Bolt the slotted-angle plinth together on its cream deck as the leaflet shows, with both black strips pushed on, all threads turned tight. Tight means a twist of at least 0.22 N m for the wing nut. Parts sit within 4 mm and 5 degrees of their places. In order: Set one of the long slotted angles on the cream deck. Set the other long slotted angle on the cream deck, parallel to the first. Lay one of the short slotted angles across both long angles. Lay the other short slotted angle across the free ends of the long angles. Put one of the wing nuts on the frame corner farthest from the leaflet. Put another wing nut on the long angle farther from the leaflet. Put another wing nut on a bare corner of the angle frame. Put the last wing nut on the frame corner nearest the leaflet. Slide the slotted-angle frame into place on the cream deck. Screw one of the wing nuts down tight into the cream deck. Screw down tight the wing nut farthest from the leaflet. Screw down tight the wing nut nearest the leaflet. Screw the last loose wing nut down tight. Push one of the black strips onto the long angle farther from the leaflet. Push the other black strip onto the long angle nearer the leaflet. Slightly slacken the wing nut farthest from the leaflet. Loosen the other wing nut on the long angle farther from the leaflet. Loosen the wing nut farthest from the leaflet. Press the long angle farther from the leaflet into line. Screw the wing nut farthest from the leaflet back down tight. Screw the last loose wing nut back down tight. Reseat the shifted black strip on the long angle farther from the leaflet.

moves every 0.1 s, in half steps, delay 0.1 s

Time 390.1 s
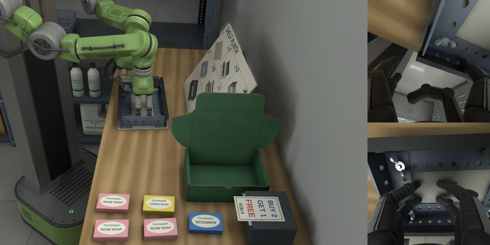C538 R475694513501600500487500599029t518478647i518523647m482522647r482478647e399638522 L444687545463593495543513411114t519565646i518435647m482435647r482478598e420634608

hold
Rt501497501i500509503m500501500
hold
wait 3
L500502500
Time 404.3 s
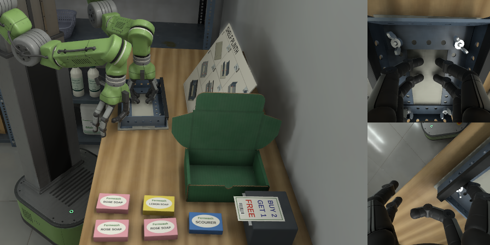C538 R453690487495600493561508579119t519434647i518570646m482477610r482435646e387642518 L472695534501600499599499512020t519519645i518483644m482483644r482517645e428643596

R502500466m500500495
R522500469m500500495
R538498481i500493502m500500495
R549500496m500501495
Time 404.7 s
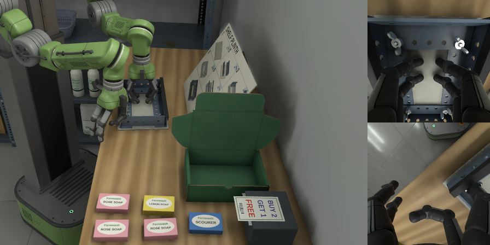C538 R453690482495600494560508579120t519434647i518570645m482477604r482435646e388642516 L472695534501600499599499512021t519519645i518483644m482483645r482518645e428643596

R543502516m500501495
R529500531m500501496
R508500535
R487500533
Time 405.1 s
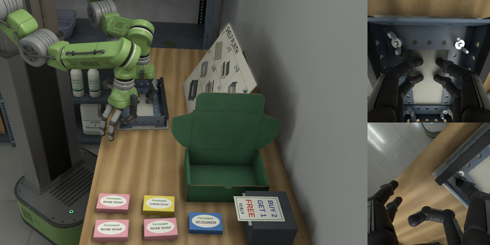C538 R461690485495600493561509579110t519434647i518560648m482478598r482435646e394640515 L472695534501600500599499512022t519520645i518482644m482482645r482518645e428643596

R467500522
R455502508
R457502489
R467500474500498500500
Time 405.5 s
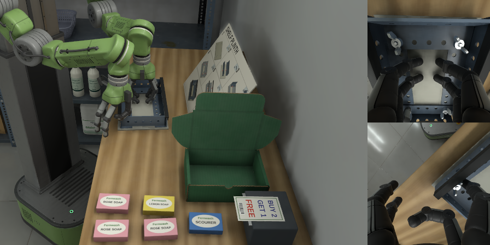C538 R455690488495600493561509579119t519434647i518569645m482478597r482435646e388642518 L472695534501600499599499512022t519519645i518482644m482482645r482518645e428643596

R486500466
R507500465
R528500471
R544498484
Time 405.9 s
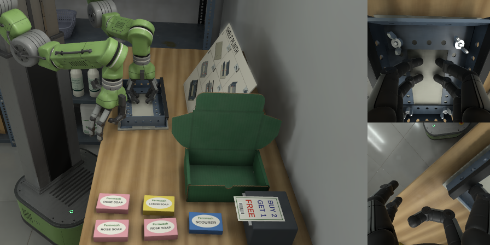C538 R453690482495600494560508579121t519434647i518571645m482478597r482435646e387642517 L472695534501600499599499512022t519519645i518482644m482482645r482518645e428643596

R548500500
R541500522
R524500534
R501500537
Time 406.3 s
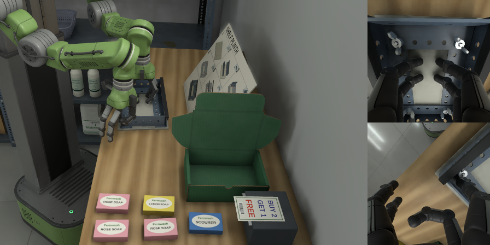C538 R461690483495600493560509579110t519434647i518560648m482478597r482435646e394641515 L472695534501600500599499512022t519520645i518482644m482482645r482518645e428643596

R479502529
R462502519
R462500513501506506500
R475496516499514514500
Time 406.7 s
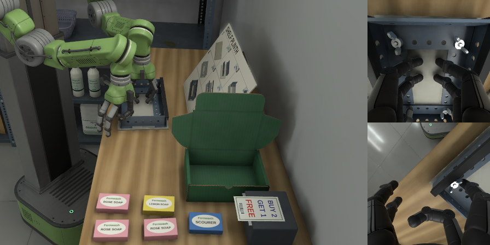C538 R457690489495600493561509578117t519434647i518567646m482478597r482435646e390642518 L472695534501600499599499512022t519519645i518481644m482481645r482518645e428643596

R488494518498520522500
R492496519497524526500
R493496515497524526500
R491498511496524525500
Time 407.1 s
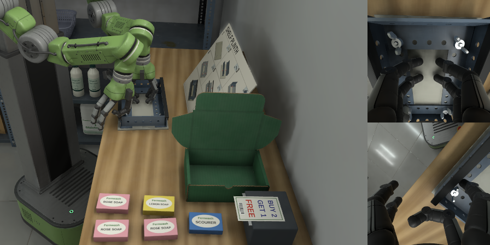C538 R453689493479597493571520568115t519434647i518566646m482478597r482435646e393639518 L472695534501600499599499512022t519520645i518482644m482482645r482518645e428643596

R490496510493524525500
R488496508493522525500
R488496506495516519500
R487500500498508509500
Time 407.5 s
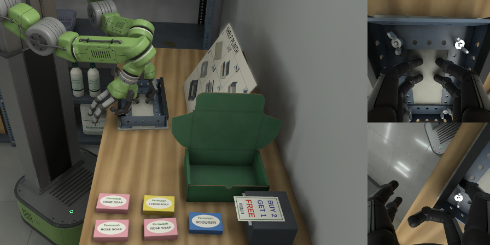C538 R450688495461592494576536555115t519434647i518566646m482478597r482435646e400632517 L472695534501600499599499512022t519520645i518481644m482482645r482518645e428643596

R484502498
R485502496
R487500497
R487502497
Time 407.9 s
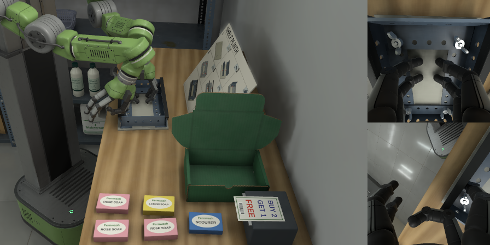C538 R447688494459591494576538552118t519434647i518569646m482478597r482435646e399630517 L472695534501600499599499512022t519519645i518481644m482482645r482518645e428643596

R488502498
Re500466500
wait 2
R491504498500498503500
R487506494
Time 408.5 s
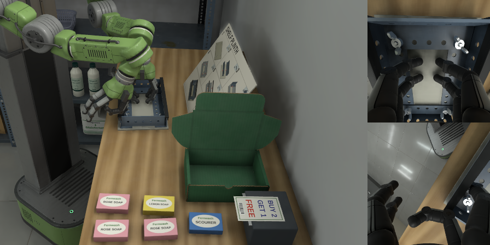C538 R446688494459591495577537552122t519434647i518573644m482478597r482435646e398630517 L472695534501600499599499512022t519519645i518481644m482481645r482518645e428643596

R482506493e487496500
R481506492e486494502 Le496502505
R484506495
hold
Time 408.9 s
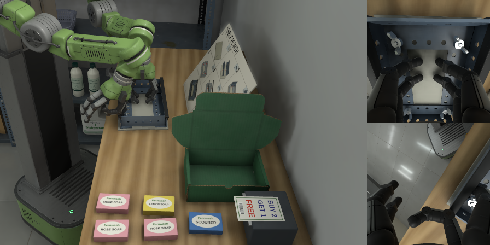C538 R444688493459591495577537552126t519434647i518580641m482478597r482435646e396629517 L472695534501600499599499512022t519519645i518481645m482481645r482518645e428642596

hold
hold
R505504504
R517504508
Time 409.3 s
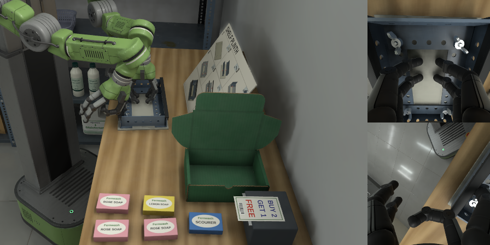C538 R444688493459591495577537551126t519434647i518581641m482478597r482435646e396629517 L472695534501600499599499512022t519519645i518481645m482481645r482518645e428642596

R524502509
R526500506500496500500
R526502500503488490500
R524504496507478478500
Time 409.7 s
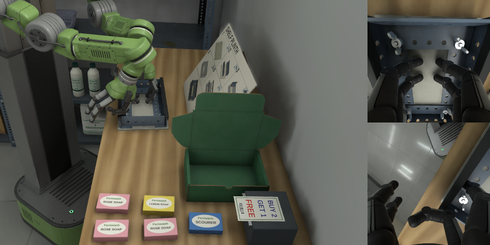C538 R449688494459591495576537553116t519434647i518567646m482478597r482435646e400628517 L472695534501600499599499512022t519520645i518481644m482482645r482518645e428642596

R521506493508474473500
R520506491507474472500
R523504490504474473500
R524504489503474474500
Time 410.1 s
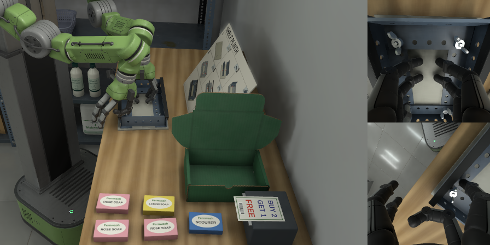C538 R454689493479597494570520568115t519434647i518566646m482478597r482435646e395634518 L472695534501600499599499512022t519520645i518482644m482482645r482518645e428642596

R527504483503478477500
R527504476502482481500
R522504469500490490500
R514502463
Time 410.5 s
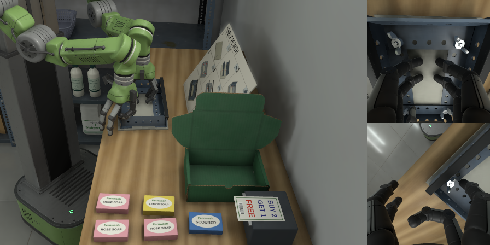C538 R460690489494600493561509579115t519434647i518566646m482478597r482435646e392638517 L472695534501600499599499512022t519520645i518482644m482482645r482518645e428642596

R503500464
R494500469
R483500476
R481500485
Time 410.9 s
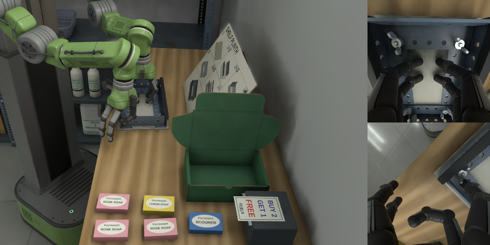C538 R460690482495600493561509579118t519434647i518568646m482478597r482435646e393638515 L472695534501600499599499512022t519520645i518482644m482482645r482518645e428642596

R497500498
R518500512
R526500526
R520502536
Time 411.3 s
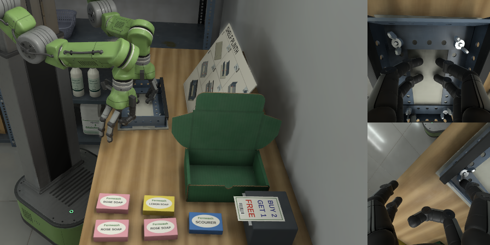C538 R460690482495600493561509579116t519434647i518567646m482478597r482435646e393638515 L472695534501600499599499512022t519520645i518482644m482482645r482518645e428642596

R504500539
R487500538
R472500529
R462502516
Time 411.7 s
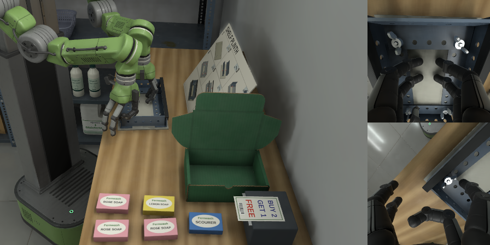C538 R462690490495600492561509579115t519434647i518566646m482478597r482435646e392639517 L472695534501600499599499512022t519520645i518482644m482482645r482518645e428642596

R468500495
R482500483
R508500483
R527500488
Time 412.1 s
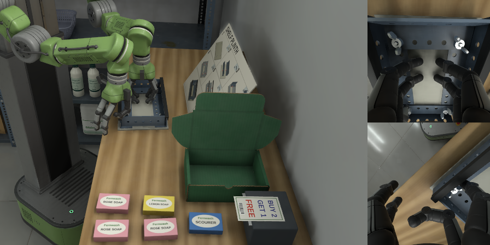C538 R455690490495600493561509579116t519434647i518566646m482478597r482435646e387640519 L472695534501600499599499512022t519520645i518482644m482482645r482518645e428642596

R534498476
R527500463
R509500453
R489500456
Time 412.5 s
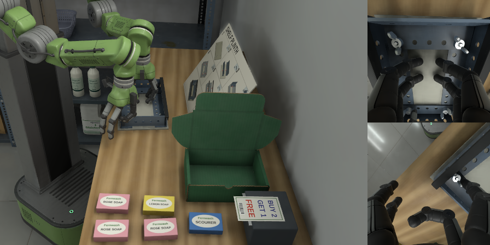C538 R461690485495600493561509579118t519434647i518568646m482478597r482435646e393638516 L472695534501600499599499512022t519520645i518482644m482482645r482518645e428642596

R474502469
R466502488
R466502514
R472500532
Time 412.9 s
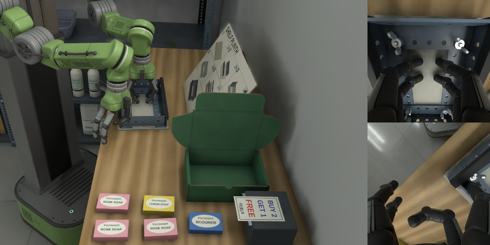C538 R456690480495600493561509579119t519434647i518570645m482478597r482435646e390639515 L472695534501600499599499512022t519520645i518481644m482482645r482518645e428642596

R488502544
R505502548
R523502536
R535502517
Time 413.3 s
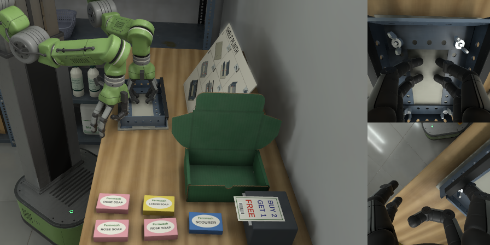C538 R454690488495600493561509578111t519434647i518561648m482478597r482435646e386640518 L472695534501600499599499512022t519520645i518482644m482482645r482518645e428642596

R539502493
R532500472
R516500457
R499500453
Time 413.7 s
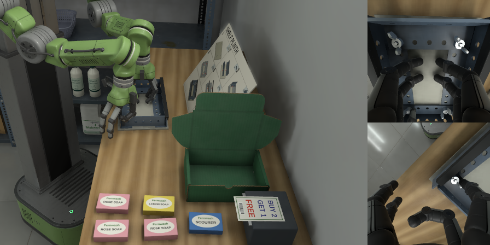C538 R461690486494600493561509579117t519434647i518567646m482478597r482435646e392639517 L472695534501600499599499512022t519520645i518482644m482482645r482518645e428642596

R480500461
R469500478
R465500503
R468502523
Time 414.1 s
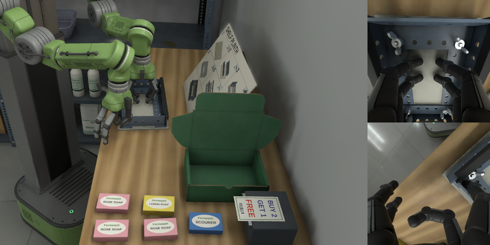C538 R456690480495600493561509579120t519434647i518570645m482478597r482435646e391639515 L472695534501600499599499512022t519520645i518481644m482482645r482518645e428642596

R482502539
R497504549
R515502542
R529502528
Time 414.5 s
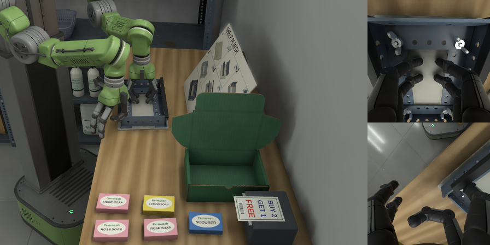C538 R454690487495600493561509578110t519434647i518561648m482478597r482435646e386640518 L472695534501600500599499512022t519520645i518482644m482482645r482518645e428642596

R539500503
R537500483
R524502473
R510502472
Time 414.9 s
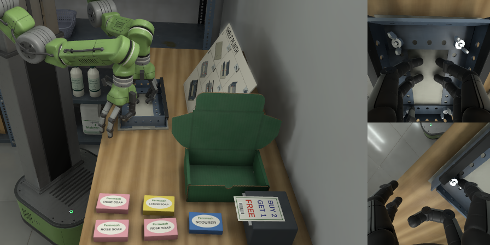C538 R460691487494600493561509579115t519434647i518565647m482478597r482435646e391639517 L472695534501600499599499512022t519520645i518482644m482482645r482518645e428642596

R499502476
R492502478
R491504480
R491504483
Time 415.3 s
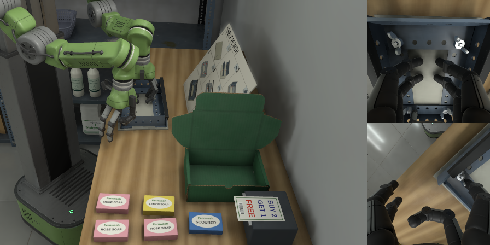C538 R460691483495600493561508579124t519434647i518574644m482478597r482435646e393639515 L472695534501600499599499512022t519520645i518482644m482482645r482518645e428642596

R490504484
R490504484
R490504484
R490506484
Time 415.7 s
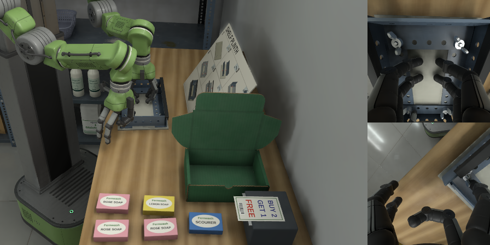C538 R459692481495600493561508579126t519434647i518580641m482478597r482435646e392639515 L472695534501600499599499512022t519519645i518481644m482481645r482518645e428642596

R491506485
R490504487
R490504487
R492504488
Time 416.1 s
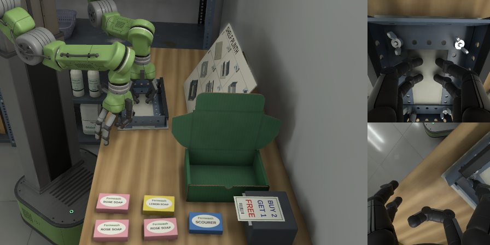C538 R458692480495600493561508579126t519434647i518585639m482478597r482435646e391639515 L472695534501600499599499512022t519519645i518481644m482481645r482518645e428642596

hold
hold
R502500501 L493504505
R511496512 L493482505
R516488518 L496450502t500502501
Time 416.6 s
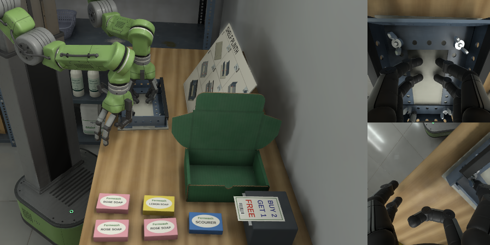C538 R458692480495600493561508579126t519434647i518584639m482478597r482435646e391640515 L472695534501600500599500512024t519520645i518480645m482481645r482519645e428642596

R514482521 L497426500t500502501i500498501m500498501r500502501
R506472515 L496430502t500501500r500502500
R501464508 L498448503
R498452503 L499472502
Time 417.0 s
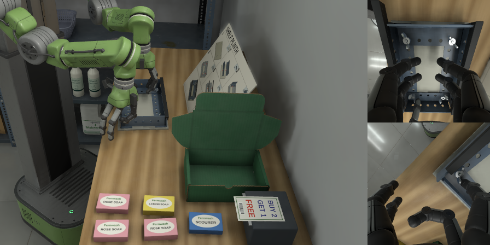C538 R461689484495600493561509579117t519434647i518567646m482478597r482435646e393638516 L472683534500600500599500512029t519523647i518477647m482478647r482522647e428638596

R499444502
R500448500
R499462502
R497480500
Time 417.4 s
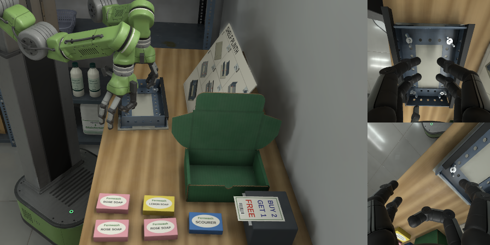C538 R461678484495600493561509579115t519434647i518566646m482478597r482435646e394634515 L472679534500600500599500512030t519523646i518477647m482478647r482523646e429637595

hold
hold
hold
hold
hold
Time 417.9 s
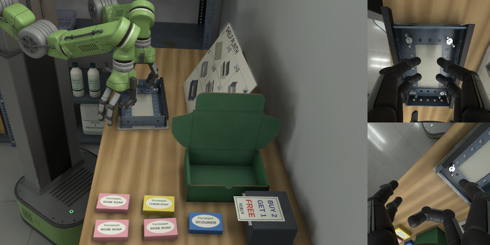C538 R461675484495600493561509579115t519434647i518566646m482478597r482435646e395633515 L472679534500600500599500512030t519523646i518477647m482478647r482523646e429637595

R498500503
hold
L499498502
hold
hold
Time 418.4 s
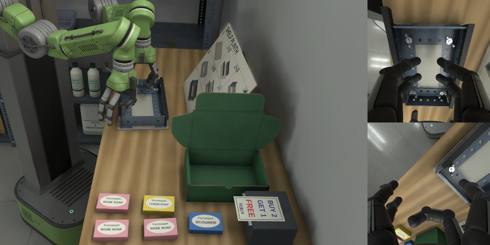C538 R461676484495600493561509579115t519434647i518566646m482478597r482435646e394633515 L472679534500600500599500512030t519523646i518477647m482478647r482523646e429636595

R500498510501494498500t500503500i500497500m500509523r500503500 L485496509500512500500t500503500i500497500m500497500r500503500
R503496518503488500500t500508500i500491500m500545549r500509500 L469492519502526501500t500509500i500492500m500491500r500508500
R503494522502484501500t500512500i500488500r500512500 L451486533502542504500t500514500i500487500m500486500r500513500
R503494525500484500500i500488500r500512500 L436480541503556505500t500516500i500483500m500483500r500517500
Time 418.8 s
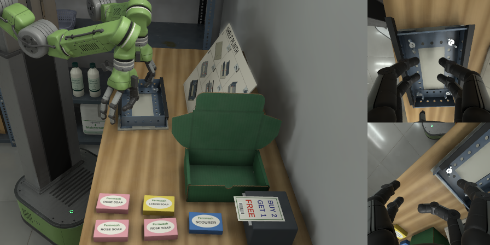C538 R462675486495600494557508582104t519440647i518560647m482498633r482440646e394633516 L468678537499600501600501500040t519528647i518472647m482473647r482528647e427636597

R505496529503482500500t500507500i500488500m500515506r500512500 L426476548502566507500t500517500i500482500m500482500r500518500
R508496535504478498500t500507500i500488500r500513500 L423480549504568508500t500517500i500481500m500481500r500519500
R513498538504474498500t500510500i500488500r500512500e501502506 L432494543504560508500t500518500i500481500m500481500r500519500e470464550
R513498541503470500500t500513500i500488500r500512500 L445510533502548507500t500517500i500481500m500481500r500519500
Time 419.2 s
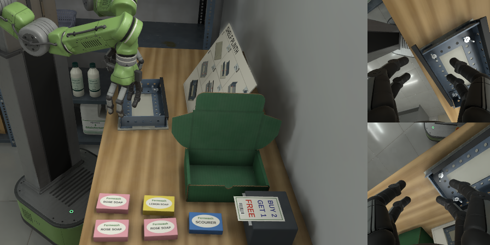C538 R463675493496600495544506590079t519450647i518545646m482523646r482456646e394632517 L453674546496600504589506455083t519550647i518451647m482451647r482549647e420631608

R515500542503470500500t500512500i500488500r500512500 L467524519501530506500t500512500i500487499m500487499
R514506540504470498500t500512500i500488500r500512500 L485532509t500507500
R517510539504468498500t500512500i500488500r500512500 L496522502
R519514541504466498500t500512500i500490500r500505500 L497508500500500500500i500499500
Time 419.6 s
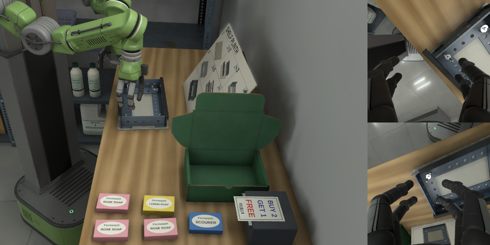C538 R467675501498600497523504597049t519466647i518531647m482523646r482469647e395632519 L447679550494600506579509439114t519565647i518435647m482435647r482565647e417629614

R519516541504468498500t500506500i500495500r500505500
R517518537504470498500t500505500i500497500r500503500
R515526530504476498500t500504498i500494498m500493498r500508498
R513532523501482498500t500502500i500499500m500500501r500502500
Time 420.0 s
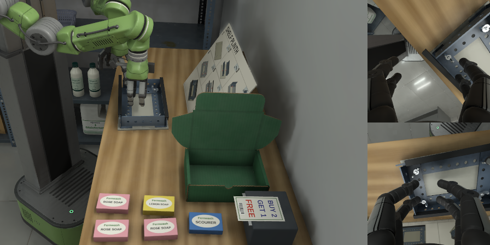C538 R471679509499600499500501600032t519475647i518524646m482523646r482476646e397633521 L447679550494600506579508439115t519566647i518434647m482435646r482565647e417630615

R509536517501484498500m500501500
R509536515502486497500m500503501
R506532512501490498500
R502526507
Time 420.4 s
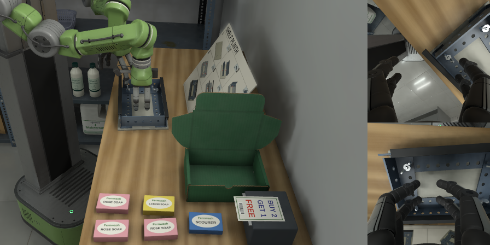C538 R474687513500600500489500599030t519477647i518523646m482522647r482478646e398636522 L447679550494600506579508439115t519566647i518434647m482435646r482565647e417630614

R499522502501498498500
R497522500
R497518500
R497516500
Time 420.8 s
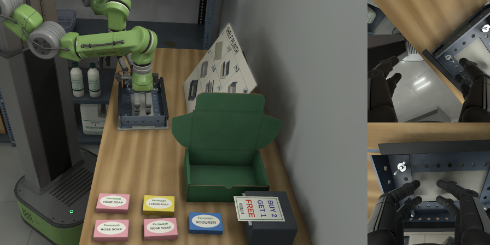C538 R474692514500600501487499599030t519477647i518523646m482523647r482478646e398637522 L447679550494600505579508439115t519566647i518434647m482435646r482565647e417630615

R500510500
R500508500
R497508500
R497510500
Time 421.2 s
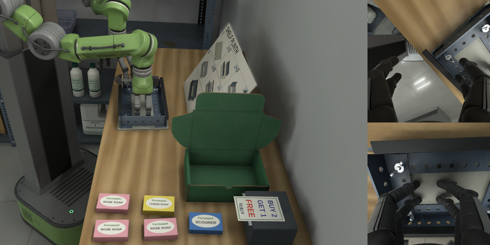C538 R474694514500600500487500599030t519477647i518523646m482523647r482478646e398638522 L447679550494600506579508439115t519566647i518434647m482435646r482565647e417630614

R497514500
R497518500
R496522499t499500500m500501500
R496526499
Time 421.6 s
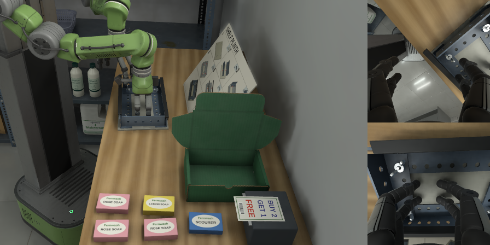C538 R474694514501600500487500599030t519477646i518523646m482523646r482478646e398638522 L446679550494600505579508439115t519566647i518434647m482435646r482565647e417630614

Ri500500501
hold
Rt500503499i500495499m500494499r500506499
Rt500507498i500490497m500489497r500511497
Rt500508498i500489497m500488497r500512497
L503500500
